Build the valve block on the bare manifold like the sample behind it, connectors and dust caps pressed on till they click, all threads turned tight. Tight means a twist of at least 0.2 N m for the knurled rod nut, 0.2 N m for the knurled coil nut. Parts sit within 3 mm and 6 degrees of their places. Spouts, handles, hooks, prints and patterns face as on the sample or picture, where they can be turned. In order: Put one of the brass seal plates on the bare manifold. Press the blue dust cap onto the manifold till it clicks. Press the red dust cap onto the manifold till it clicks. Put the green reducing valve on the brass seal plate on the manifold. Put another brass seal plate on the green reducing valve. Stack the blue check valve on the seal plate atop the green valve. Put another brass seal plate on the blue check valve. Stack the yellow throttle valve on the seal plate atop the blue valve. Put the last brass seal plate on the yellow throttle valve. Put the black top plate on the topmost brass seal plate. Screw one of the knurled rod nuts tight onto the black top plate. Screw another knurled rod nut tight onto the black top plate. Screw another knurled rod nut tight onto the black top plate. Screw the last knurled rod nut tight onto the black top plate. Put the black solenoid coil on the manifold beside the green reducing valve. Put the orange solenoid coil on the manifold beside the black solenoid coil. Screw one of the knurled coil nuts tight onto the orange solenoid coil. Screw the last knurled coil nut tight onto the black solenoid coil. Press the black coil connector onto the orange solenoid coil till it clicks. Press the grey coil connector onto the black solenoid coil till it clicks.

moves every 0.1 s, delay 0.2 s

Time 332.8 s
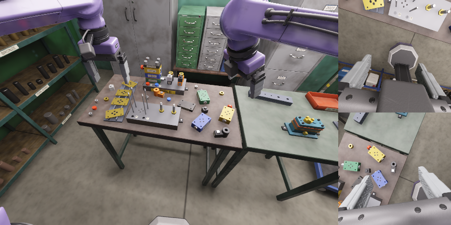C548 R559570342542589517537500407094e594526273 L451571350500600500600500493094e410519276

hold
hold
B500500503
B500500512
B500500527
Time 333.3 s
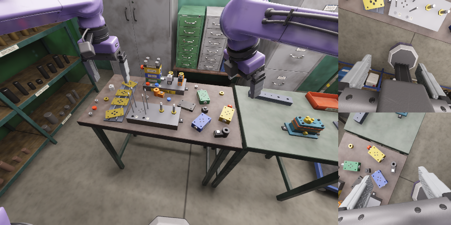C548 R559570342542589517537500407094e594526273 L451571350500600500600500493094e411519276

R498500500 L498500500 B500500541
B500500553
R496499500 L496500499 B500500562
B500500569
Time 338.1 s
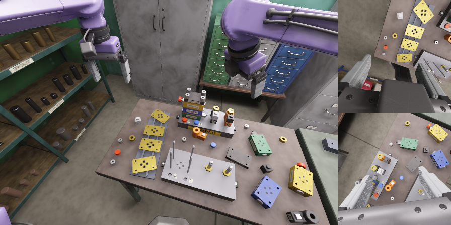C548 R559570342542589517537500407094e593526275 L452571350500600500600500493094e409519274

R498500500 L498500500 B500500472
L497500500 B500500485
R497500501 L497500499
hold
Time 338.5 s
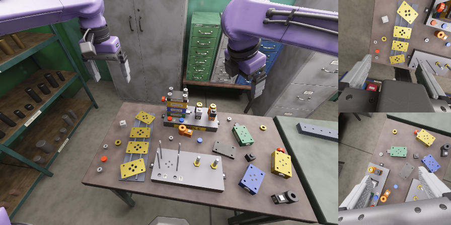C548 R559570342542589517537500407094e594526273 L451571350500600500600500493094e410519276

hold
hold
hold
hold
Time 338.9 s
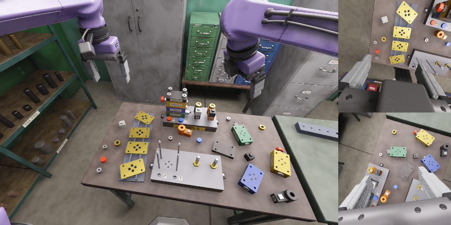C548 R559570342542589517537500407094e595526273 L451571350500600500600500493094e411519276

R500504500e500504500 L500504500e500504500
R499510500e500510500 L499510500e500510500
R500519500e500519500 L499519500e500518500
R500527500e501525500 L500527500e499525500
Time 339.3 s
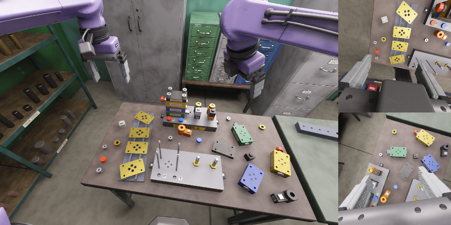C548 R559570343542589517537500407094e594525273 L451571350500600500600500493094e411519276

R501533500e501529501 L501533500e499528500
R500533500e501530501 L501533500e499529501
R500530500e501529500 L500531500e499528500
R500528500e500528500 L499528500e500528500
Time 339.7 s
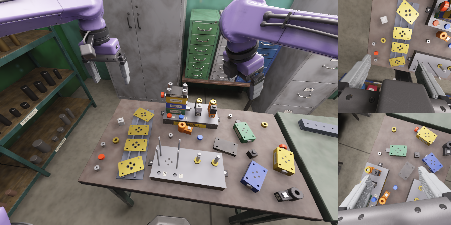C548 R559572342542589517537500407094e595525273 L451572350500600500600500493094e410518276

R500526500e500527499 L500526500e500528500
R500527500e500528500 L500527500e500528500
R500527500e500528500 L500527500e500528500
R500528500e500528500 L500528500e500528500
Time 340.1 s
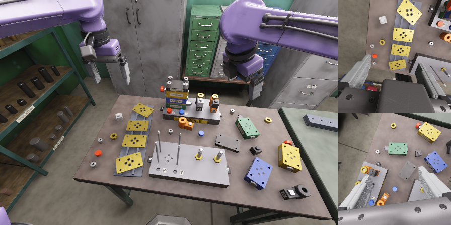C548 R559572343542589517537500407094e595525273 L451573350500600500600500493094e410518276

R500527500e500528499 L500527500e500528500
R500524499e499527499 L500524499e501527499
R500518499e499523498 L500518499e501523499
hold
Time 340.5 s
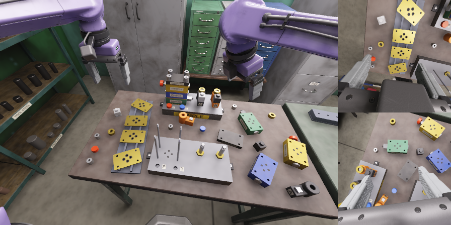C548 R559572343542589517537500407094e595525273 L451573350500600500600500493094e410518276

hold
hold
hold
L501507504498495500484
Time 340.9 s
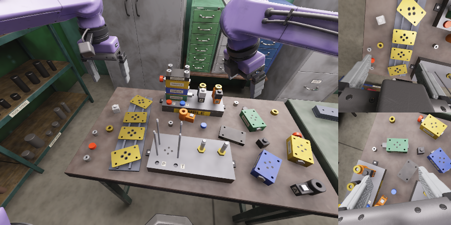C548 R559570342542589517537500407094e594526273 L451571350500600500600500493094e411519276

L501514509496490500500
L502523515493485500500
L503528519492482500500
L503531521491479499500
L503532521491478499500
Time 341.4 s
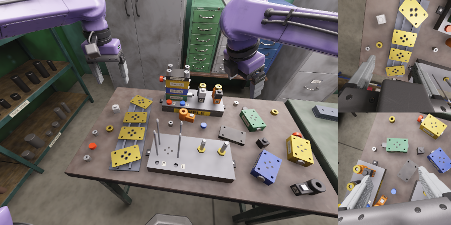C548 R559570342542589517537500407094e594526273 L451574352500600496600500501078e413520279

L503532521491478498500
L504532521491478497500
L504532521491478497500
L505533522492478496500
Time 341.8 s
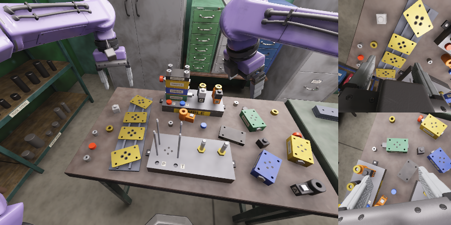C548 R559570342542589517537500407094e594526273 L452585359503599486597500525078e420524288

L505533522492478496500e509532526
L505532522492478495500
L505532522493478495500
L505532522493478494500
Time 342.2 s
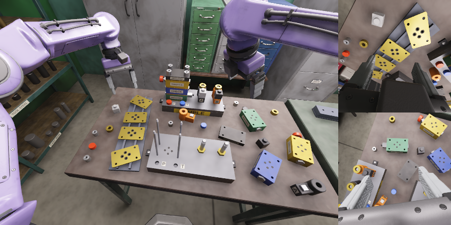C548 R559570342542589517537500407094e594526273 L454595366512597478588500548078e425533297

L505532523493478494500
L506531523494479493500
L506531523494479493500
L505529522495480493500
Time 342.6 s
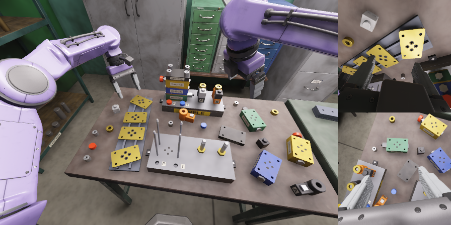C548 R559570342542589517537500407094e594526273 L455605373524594474573500568078e428545305

L504525519496483494500
L503518514497487495500
L502511508
hold
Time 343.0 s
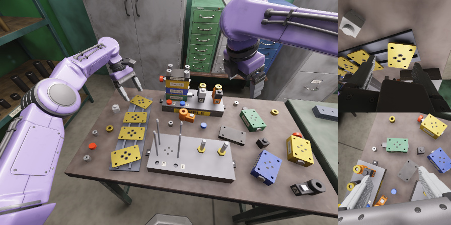C548 R559570342542589517537500407094e594526273 L457615380537590475556500583078e431560310

hold
hold
L500500501
hold
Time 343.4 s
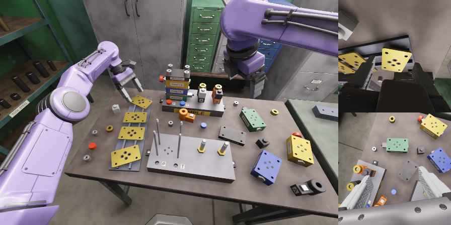C548 R559570342542589517537500407094e594526273 L458618382541588476551500586078e433566311

hold
hold
hold
L500505499
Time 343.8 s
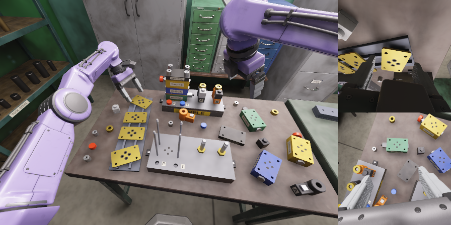C548 R559570342542589517537500407094e594526273 L458618382541588476551500586078e434567312

L501510499
L501513499
L500512500
L500509500
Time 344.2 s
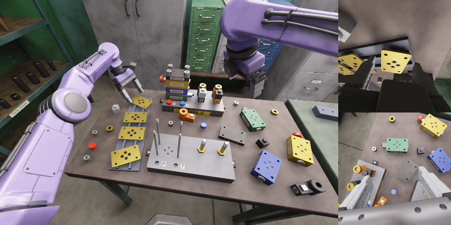C548 R559570342542589517537500407094e594526273 L458620382541588476551500586078e433567312

hold
L500502500
L500500500500499500460
L500500500500499500460
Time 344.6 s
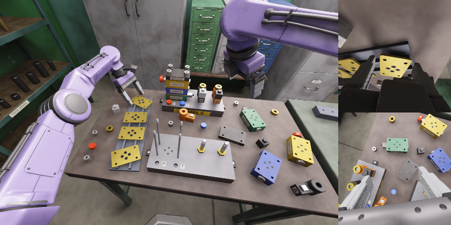C548 R559570342542589517537500407094e594526273 L458622382541588476551500586078e433567312

L500500500500500500460
L500500500500500500490
L500498500500500500490
L501489498500500500490
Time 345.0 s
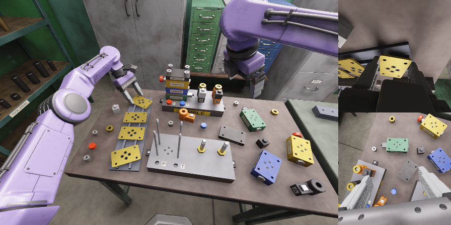C548 R559570342542589517537500407094e594526273 L458622382541588476550500587061e433567312

L502477495501499500500
L507462486501498500500
L511450475500496500500
L516445464500495500500
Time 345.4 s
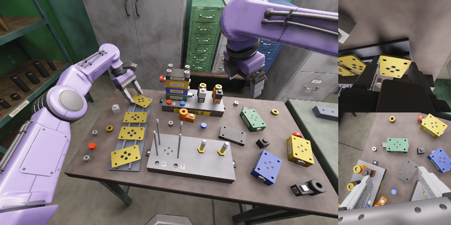C548 R559571342542589517537500407094e594526273 L458619381541588477550500587062e432564311

L519444456500494499500
L522447451499493499500
L523449448499492499500e479445455
L524452446499492500500e482452454
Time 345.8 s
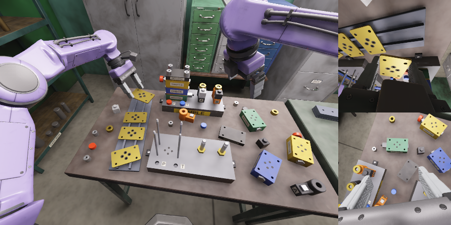C548 R559571342542589517537500407094e594526273 L463602371542589480544499590062e424542303

L525454444499492500500
L526458443499492500500
L527461441499491500500
L528466439499491500500
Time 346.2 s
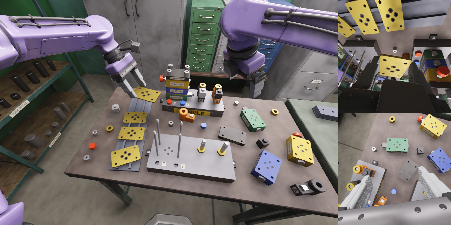C548 R559570342542589517537500407094e594526273 L471587354543589484536499593062e418525287

L528471437499490499500e492474447
L529479436499490499500e484483452
L529486435499490499500e476493460
L527497441500491500500e471503473
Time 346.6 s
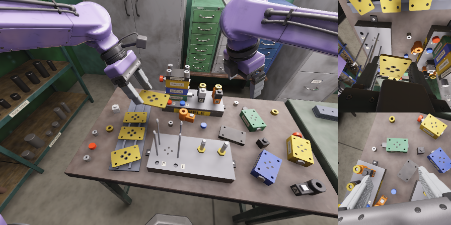C548 R559570342542589517537500407094e594526273 L480576334545589488526500597062e416513271

L523505448500492500500e470509485
L518510461e474512496
L513510473499496499500e480511502
L507508485e488508504
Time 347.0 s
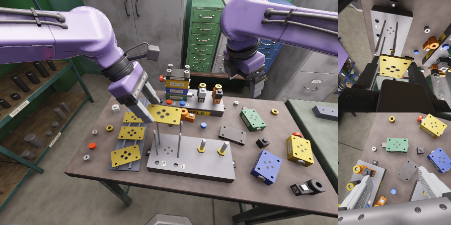C548 R559570342542589517537500407094e594526273 L489575316546589493516499599062e408512260

Le493505503
L501501497
hold
hold
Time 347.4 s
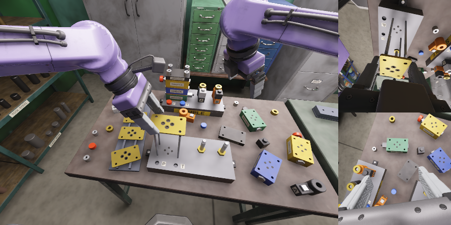C548 R559570342542589517537500407094e594526273 L492578311546588494513500599062e403515260

hold
L501502500
L501505500e497504506
L501509500e495506508
L501510500e493508509
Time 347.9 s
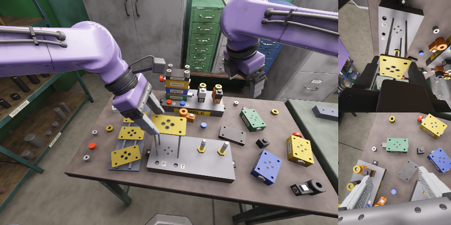C548 R559570342542589517537500407094e594526273 L492578310546588494513500599062e403515260

L500510500e495506507
L500509500e497504505
L500507499e498502503
hold
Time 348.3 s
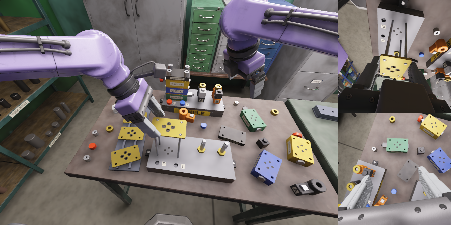C548 R559570342542589517537500407094e594526273 L492582310546588494513500599062e402517263

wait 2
L500499500
hold
L500504500
L500514500
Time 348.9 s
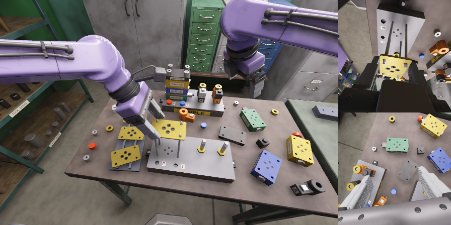C548 R559570342542589517537500407094e594526273 L492583310546588494513500599062e401518264

L500528500501500499500
L500542500
L499552500e504508519
L499556500e506509523
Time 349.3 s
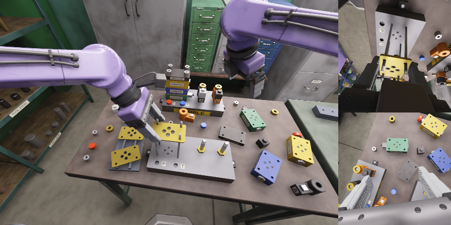C548 R559570342542589517537500407094e594526273 L492589311547588494513500599062e402518265

L499554500e507510524
L500548500500500500500e509508523
L500539499e508507519
L500529499e507506515
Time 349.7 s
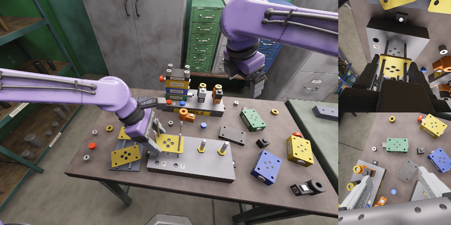C548 R559570342542589517537500407094e594526273 L492607311547588494513499599062e403520271

L499518499
L499509499
hold
hold
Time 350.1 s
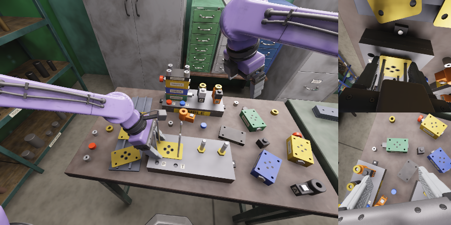C548 R559570342542589517537500407094e594526273 L492616311547588494513499599062e406522277

hold
hold
L501500500500500500510
L501500500500500500507
hold
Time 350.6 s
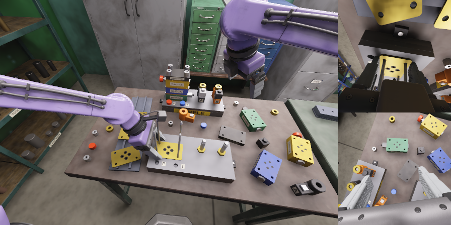C548 R559570342542589517537500407094e594526273 L492617310547588494513499599062e406522277

hold
R498505500500500500460 L496495500
R493514501500500500460 L489488501
R487529501500500500465 L482475503
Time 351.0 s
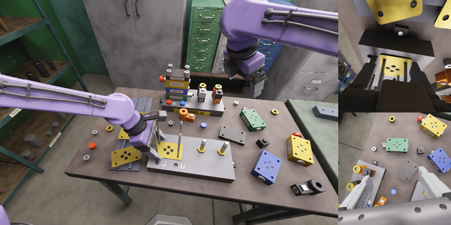C548 R559570342542589517537500407091e594526273 L492617311547588494513499599069e406522277

R479545501 L477462504
R474557501e491517522 L479448503e475500468
R471564501e489520526 L486437502e481497469
R471567501e486523528 L492433500500501501500e485499475
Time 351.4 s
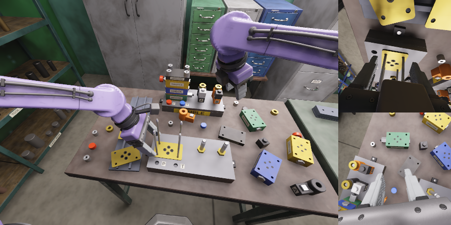C548 R554580343542589517537500407041e593527276 L487608312547588494513499599069e401522272

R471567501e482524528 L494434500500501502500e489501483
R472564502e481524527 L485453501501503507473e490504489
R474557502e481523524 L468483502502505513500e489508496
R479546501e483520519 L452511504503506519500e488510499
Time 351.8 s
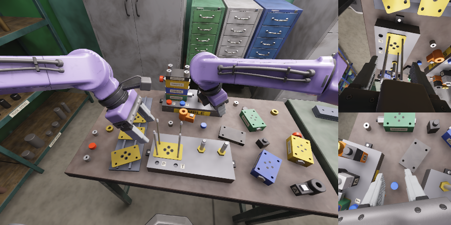C548 R545602343543589517537500407041e588534285 L483587312546589494514499599066e395522263

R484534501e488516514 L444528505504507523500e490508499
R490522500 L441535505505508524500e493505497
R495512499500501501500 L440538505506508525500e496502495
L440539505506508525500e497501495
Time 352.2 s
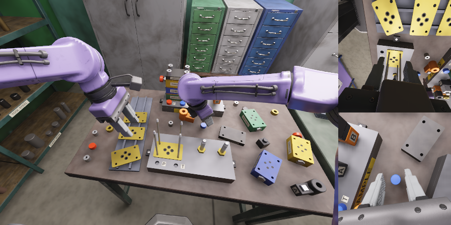C548 R539617344543589517537500407041e583541291 L469590313527596495520499598042e391525261

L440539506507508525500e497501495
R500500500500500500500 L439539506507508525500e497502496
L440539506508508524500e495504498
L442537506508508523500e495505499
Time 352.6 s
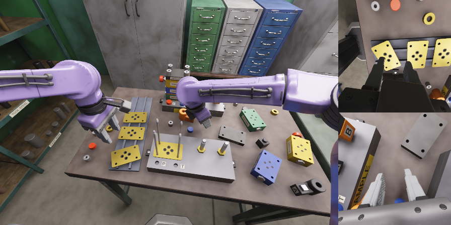C548 R538619344542589516536500407041e582542292 L450602315500600500529499596042e389526260

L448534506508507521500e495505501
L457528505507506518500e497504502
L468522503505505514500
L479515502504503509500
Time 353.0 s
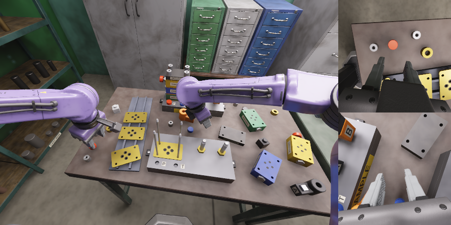C548 R538619344542589516536500407041e582542292 L431614317477597510537500593042e387528259

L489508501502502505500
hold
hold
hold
